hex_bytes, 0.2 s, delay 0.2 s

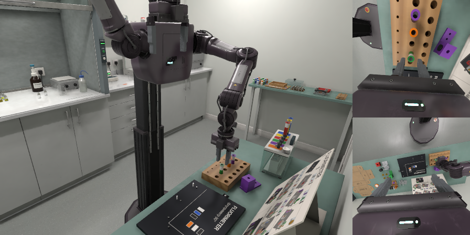R -21 53 677, 0 100 0, 74 0 68, 110. L 215 535 808, 0 100 0, 75 0 -67, 33. Base. Camera 639, 1 38 92, 100 -2 0

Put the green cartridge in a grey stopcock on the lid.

8008008008008008000008057F9856800800800B3D800800800
